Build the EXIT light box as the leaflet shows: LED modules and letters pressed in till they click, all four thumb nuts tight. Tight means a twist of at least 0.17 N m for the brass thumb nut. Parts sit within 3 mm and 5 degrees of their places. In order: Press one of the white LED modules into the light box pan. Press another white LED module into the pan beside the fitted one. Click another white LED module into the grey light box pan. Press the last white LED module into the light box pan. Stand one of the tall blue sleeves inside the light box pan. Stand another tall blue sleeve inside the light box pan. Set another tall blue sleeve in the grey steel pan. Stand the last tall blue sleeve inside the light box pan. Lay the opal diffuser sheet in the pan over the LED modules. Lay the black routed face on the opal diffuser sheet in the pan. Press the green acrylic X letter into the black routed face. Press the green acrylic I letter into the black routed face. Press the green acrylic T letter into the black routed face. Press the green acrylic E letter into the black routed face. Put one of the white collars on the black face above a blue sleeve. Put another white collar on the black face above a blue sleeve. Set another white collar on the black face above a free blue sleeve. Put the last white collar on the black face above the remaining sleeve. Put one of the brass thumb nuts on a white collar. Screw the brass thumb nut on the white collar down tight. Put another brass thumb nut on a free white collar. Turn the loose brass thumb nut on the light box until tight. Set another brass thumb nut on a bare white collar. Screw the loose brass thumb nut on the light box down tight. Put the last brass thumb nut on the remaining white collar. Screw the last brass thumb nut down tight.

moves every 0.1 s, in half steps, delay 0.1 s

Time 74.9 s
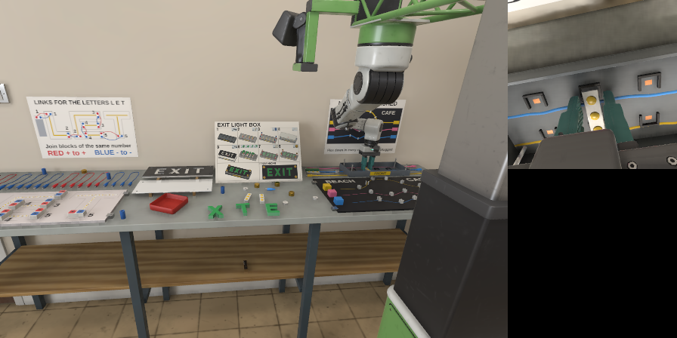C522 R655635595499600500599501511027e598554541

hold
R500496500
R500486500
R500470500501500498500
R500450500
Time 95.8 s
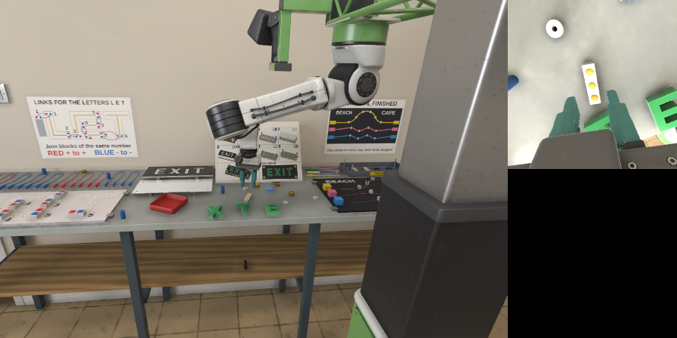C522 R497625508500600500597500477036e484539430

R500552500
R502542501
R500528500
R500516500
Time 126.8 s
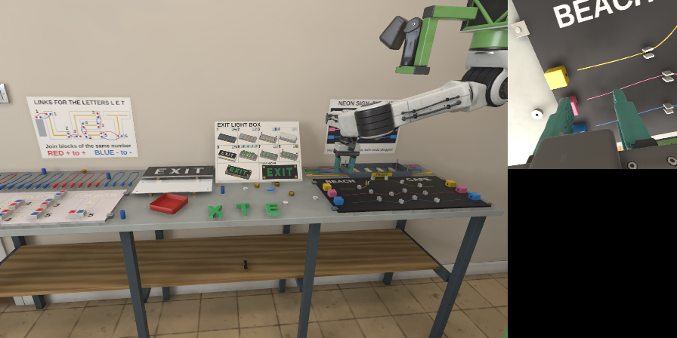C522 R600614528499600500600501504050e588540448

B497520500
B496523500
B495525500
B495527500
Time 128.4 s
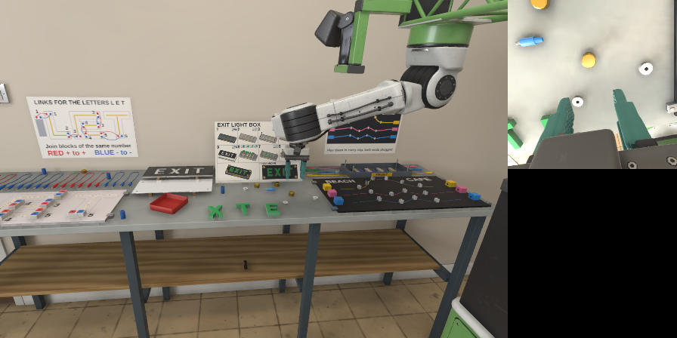C522 R542614511499600500600501504050e532540431

B491547500
B491547500
B492548500
B491549500
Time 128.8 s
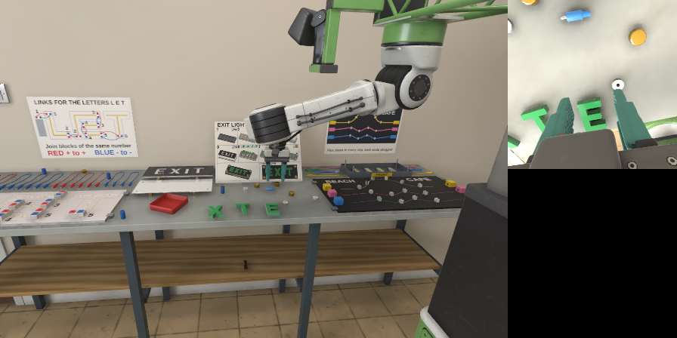C522 R522614505499600500600501504050e512540425

B491550500
R500498500 B491550500
B491549500
B491550500
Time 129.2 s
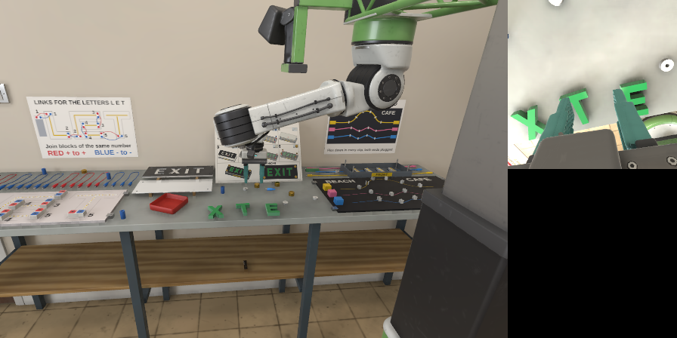C522 R500614498499600500600501504050e490540419

B491550500
B491550500
B491549500
B491548500
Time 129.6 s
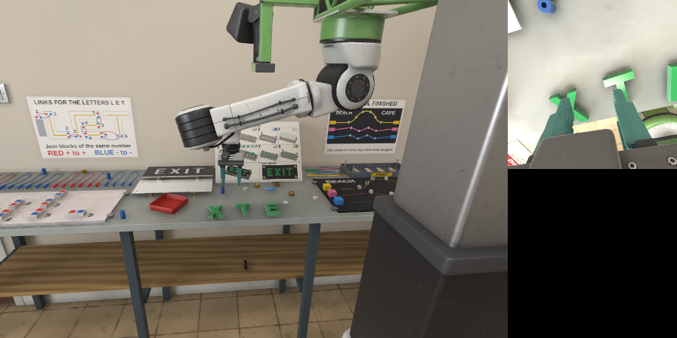C522 R478614492499600500600501504050e469540412

B491548500
B492548500
B492547500
B492546500
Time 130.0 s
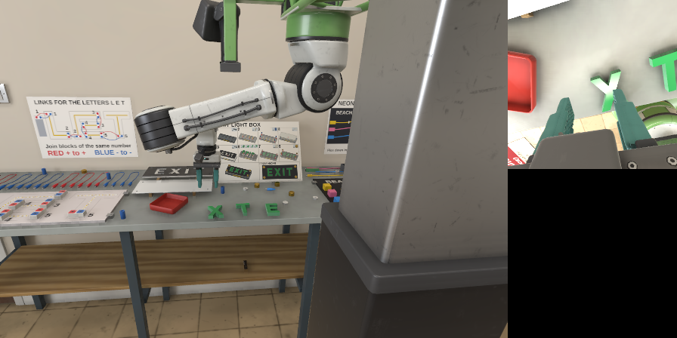C522 R457614485499600500600501504050e447540406

B492545500
B492543499
B492542499
B492541500
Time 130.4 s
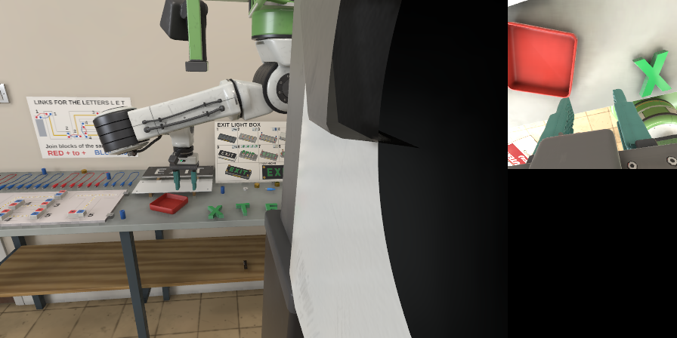C522 R438614480499600500600501504050e428540400

B493539500
B493538500
B493536500
B494534500
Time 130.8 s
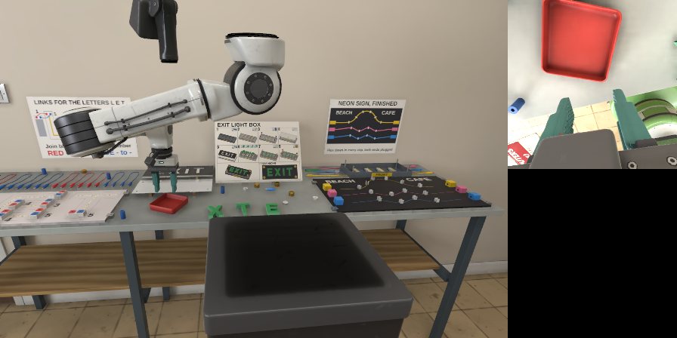C522 R421614475499600500600501504050e411540395

B494532500
B495531500
B495529500
B495526500
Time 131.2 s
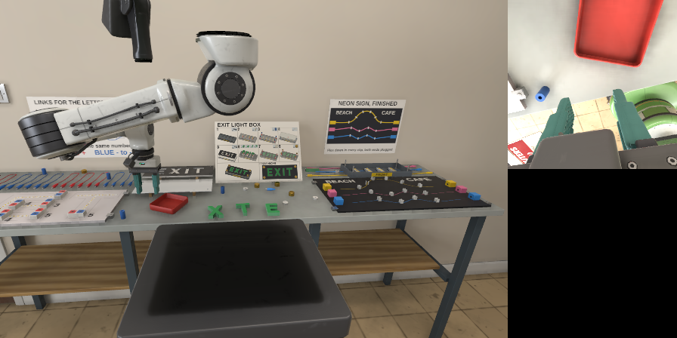C522 R407614470499600500600501504050e396540391

B496524500
B496522500
B496520500
B497517500
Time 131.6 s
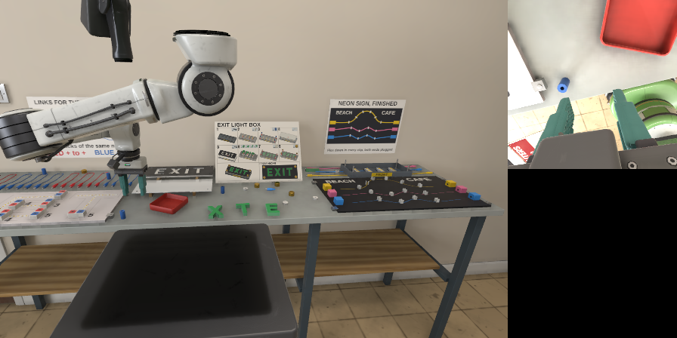C522 R397614467499600500600501504050e386540387

B497515500
B498513500
B498510500
B498508500
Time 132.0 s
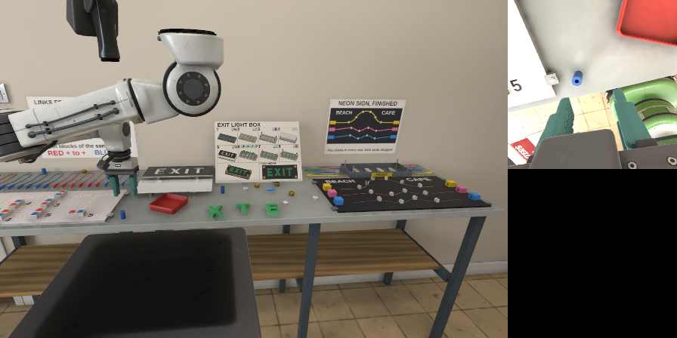C522 R390614465499600500600501504050e379540385

B499505500
B500503500
hold
hold
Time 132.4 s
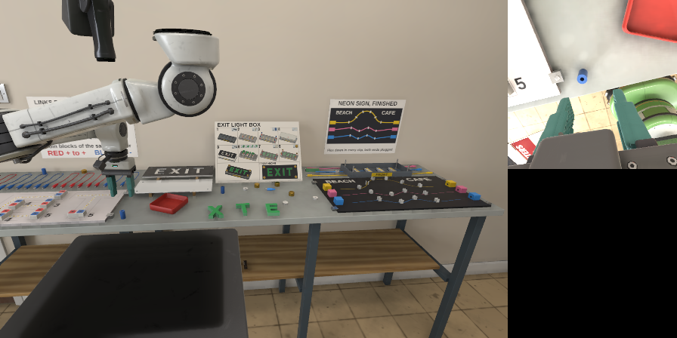C522 R389614465499600500600501504050e376540385

hold
hold
hold
R497508500500500500485
R493518503
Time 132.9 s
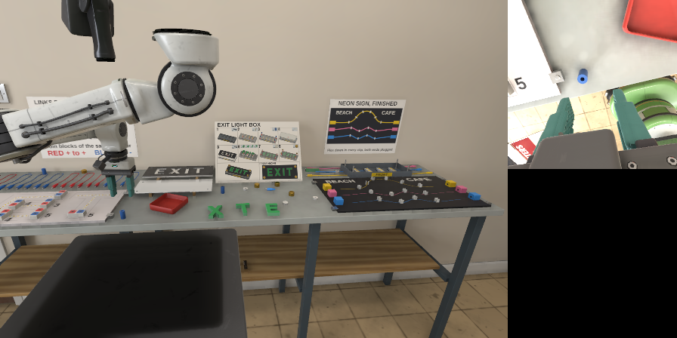C522 R388614465499600500600501504050e376540385

R489532505
R488544506
R486550505
R488550503
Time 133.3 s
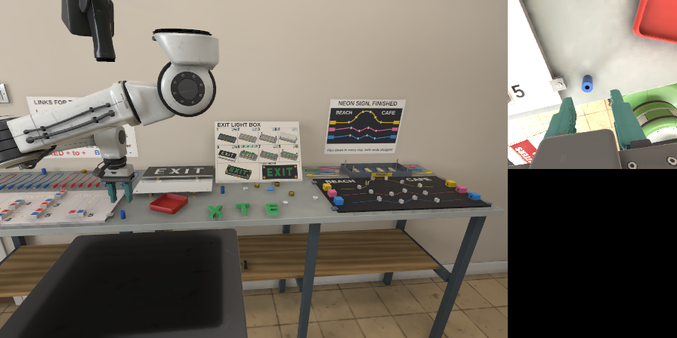C522 R386622466500600500600500504039e377544386

R493544503
R497534500
R499524502
R500514500
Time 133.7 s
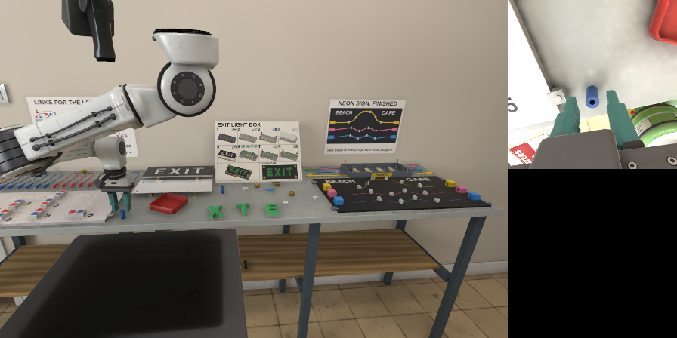C522 R385630466500600500600500504035e379549387

hold
hold
R500500500500500500465
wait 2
R500498500
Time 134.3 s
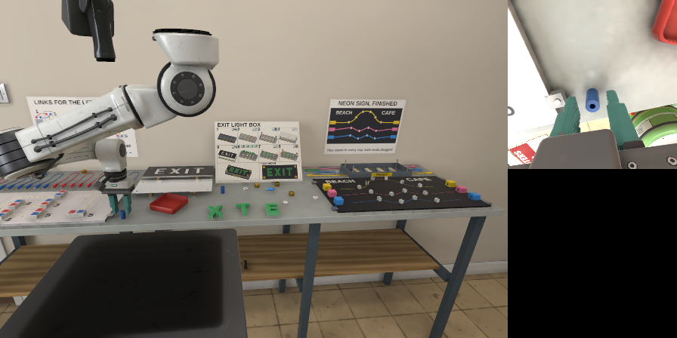C522 R385632466500600500600500504035e379550387

hold
hold
hold
hold
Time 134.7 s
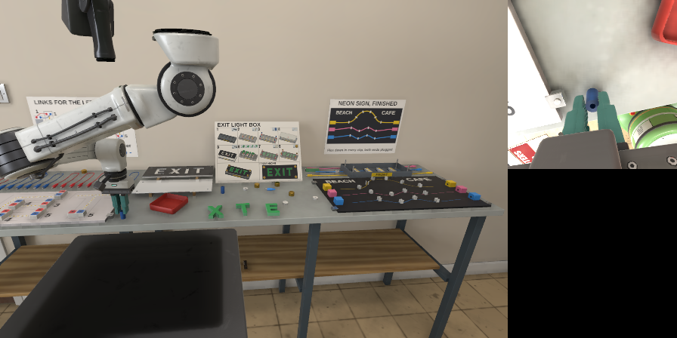C522 R385632466500600500600500504016e379550387

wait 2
R500488500
R500474500e494482498
R500452500e489470495
R503434500e487462493
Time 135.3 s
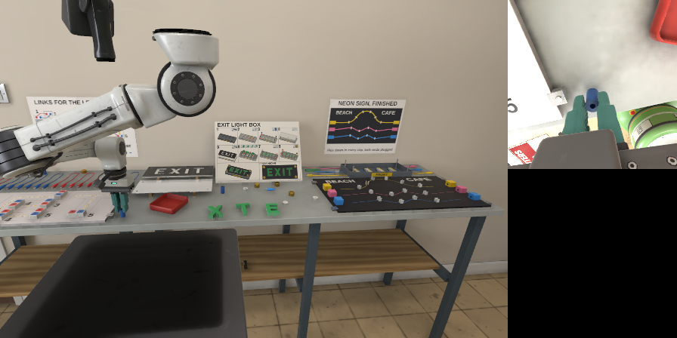C522 R384630467499600500600501504016e379548387

R505424504e487460498
R510422510e488462506
R527438524e490474525
R545458540e490484545
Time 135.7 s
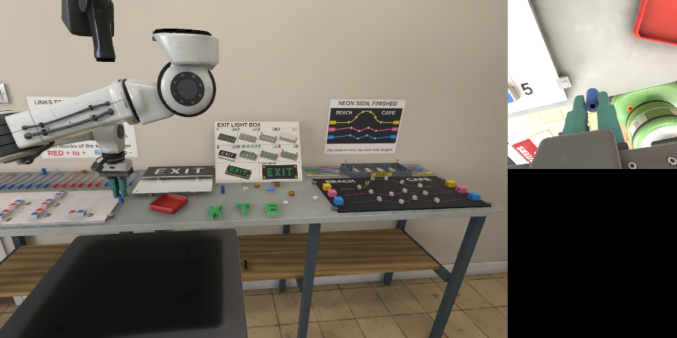C522 R386614467499600500600501504016e376540387

R565480557e492498569
R577494568e498510588
R582500574e505518595
R584500575e510514599
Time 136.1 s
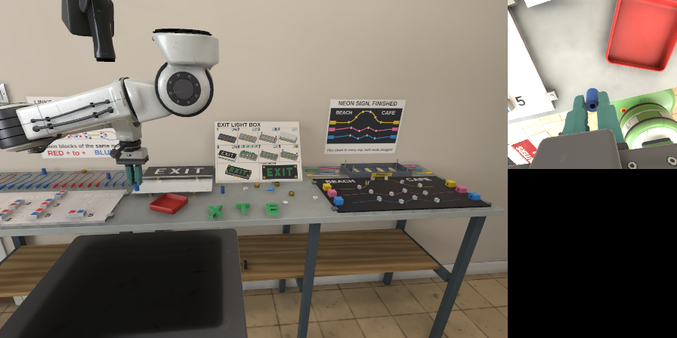C522 R398608479499600500600501504016e375539400

R585500574e516512601
R584498575e523512601
R584498575501500498500e529510600
R582500574e534508596
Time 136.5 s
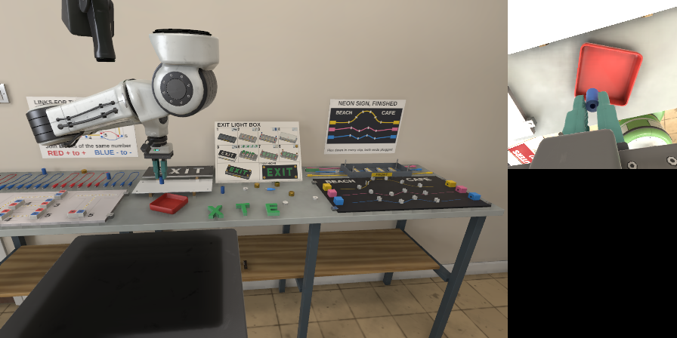C522 R416608495500600500600501504016e378542422

R577500568e539508590
R568500559e536504576
R552498545
R533498529
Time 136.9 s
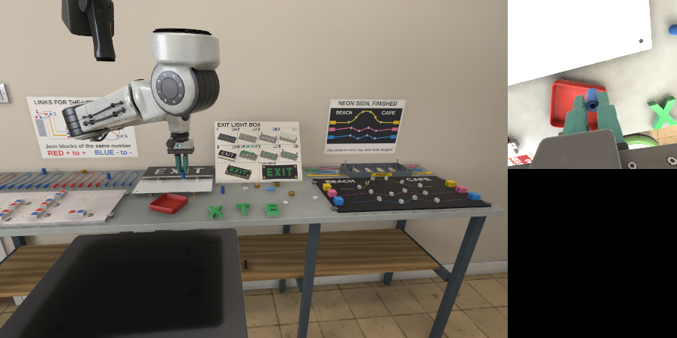C522 R431608508500600500600500504016e386543442

R515500513
hold
hold
R498498499
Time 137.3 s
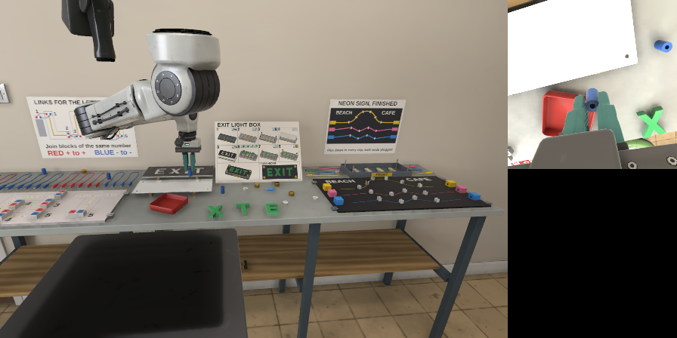C522 R437608514500600500600500504016e389544447

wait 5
R500498500 B500499500
B501495500
B502490500
B503484500
